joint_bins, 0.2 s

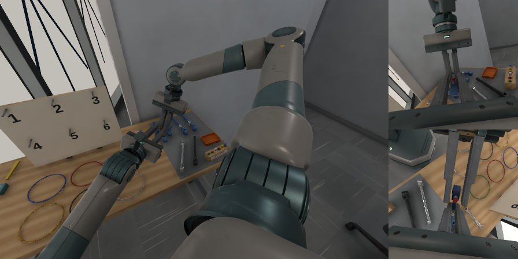R joints 3 104 -17 113 108 -55 95, 472 -526 150, 23 24 -94, 95 14 26, 9. L joints 49 -18 -74 86 -153 34 3, 455 -496 196, 19 -96 -20, -95 -13 -27, 24. Torso joints 691. Camera 93 -82 625, 35 -69 -63, -89 -45 0

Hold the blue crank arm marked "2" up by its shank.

128 128 128 128 128 128 128 1 129 128 127 128 127 127 130 47 128
